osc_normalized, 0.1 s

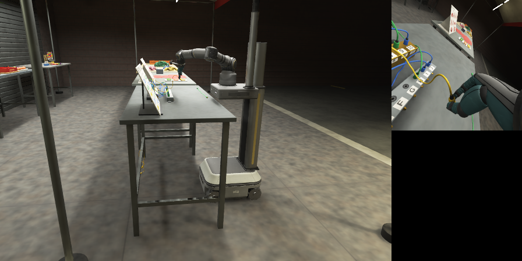R 420 -189 974, 5 -2 -100, -22 -98 1, 3, tips 13 28 104, 13 49 106, 5 38 53. Base. Camera 621 1943 1203, -15 -94 -31, -99 15 2

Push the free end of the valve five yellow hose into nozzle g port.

[0.089, -0.029, 0.010, -0.033, -0.146, 0.002, 1.00, 0.000, 0.013, -0.003, 0.001, -0.011, -0.004, 0.000, 0.000, 0.000, 0.000, 0.000, 0.000]
